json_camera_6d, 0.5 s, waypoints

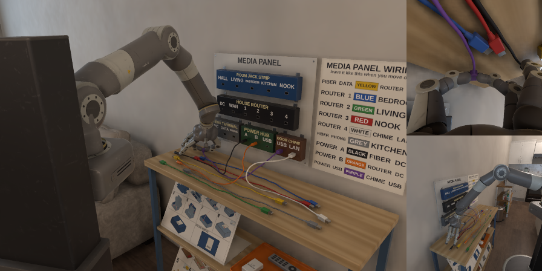R 0 71 1519, -7 68 73, -100 -8 -3, 9, tips 0 -18 157, 30 106 170, 0 14 159, -30 97 175. Base. Camera 582, -3 -95 -33
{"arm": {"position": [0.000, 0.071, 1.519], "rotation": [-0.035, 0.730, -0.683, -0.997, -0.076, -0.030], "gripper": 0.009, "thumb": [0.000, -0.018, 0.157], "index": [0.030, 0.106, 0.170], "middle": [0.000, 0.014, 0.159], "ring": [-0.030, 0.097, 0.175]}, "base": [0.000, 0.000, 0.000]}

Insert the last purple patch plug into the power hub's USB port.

{"arm": {"position": [-0.007, 0.056, 1.508], "rotation": [-0.032, 0.730, -0.683, -0.997, -0.071, -0.030], "gripper": 0.000, "thumb": [0.000, -0.011, 0.153], "index": [0.030, 0.094, 0.177], "middle": [0.000, 0.003, 0.154], "ring": [-0.030, 0.093, 0.177]}, "base": [0.000, 0.000, 0.000]}
